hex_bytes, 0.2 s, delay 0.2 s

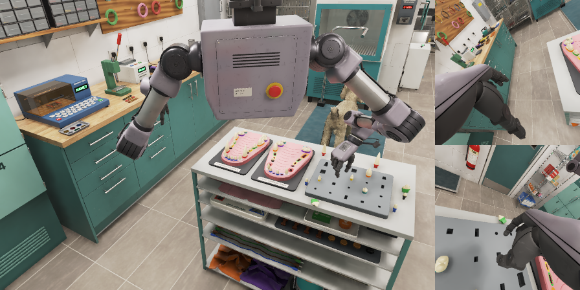R 508 818 1068, 0 100 1, -89 1 -45, 27, tips 15 17 124, 23 76 125, 5 44 74, -11 40 66, -27 37 59. L -295 625 1314, 0 100 0, 1 0 -100, 96, tips 15 12 123, 26 -105 124, 5 -106 125, -16 -106 122, -40 -102 103. Base. Camera 922, -3 52 85, 100 5 0

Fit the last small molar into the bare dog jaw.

99D73A8CC8007EB63EB78800800800800800800800800800800800800800800800800800800800800800000800800800800800800800800800800800800800800800800800800
